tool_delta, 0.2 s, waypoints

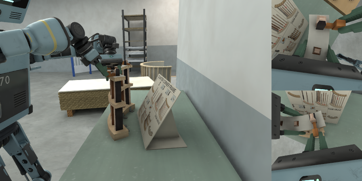R -143 138 784, 50 82 27, 46 1 -89, 15. L -113 175 861, 18 82 -54, -95 0 -32, 56. Base. Camera 471, -1 27 96, 100 2 0

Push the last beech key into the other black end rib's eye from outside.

R510501507499503501485 L502507501498500502490 B500500500
